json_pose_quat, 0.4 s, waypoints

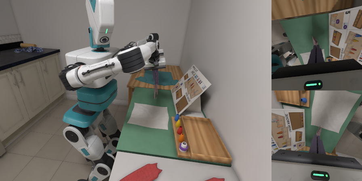R 402 122 218, 15 33 -93, -97 -13 -21, 2. L 373 340 219, 22 -17 -96, 97 13 20, 2. Base. Camera 475 -746 577, -21 87 -45, 96 26 5
{"right": {"position": [0.402, 0.122, 0.218], "rotation": [0.179, -0.750, 0.635, 0.049], "gripper": 0.002}, "left": {"position": [0.373, 0.340, 0.219], "rotation": [0.137, 0.659, 0.740, 0.010], "gripper": 0.002}, "base": [0.000, 0.000, 0.000]}

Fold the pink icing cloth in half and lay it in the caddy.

{"right": {"position": [0.440, 0.035, 0.217], "rotation": [0.194, -0.750, 0.632, 0.021], "gripper": 0.000}, "left": {"position": [0.410, 0.252, 0.218], "rotation": [0.154, 0.659, 0.736, 0.036], "gripper": 0.000}}
